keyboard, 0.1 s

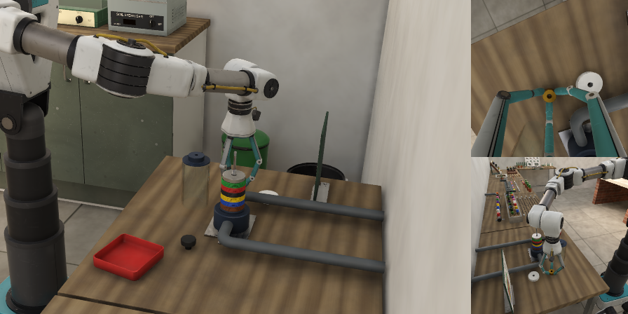R 36 716 1398, -1 100 0, 45 1 -90, 23, tips 0 -18 199, 16 9 199, -16 9 199. Base. Camera 739, 2 41 91, 100 -5 0

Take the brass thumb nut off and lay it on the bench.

> f1 x15
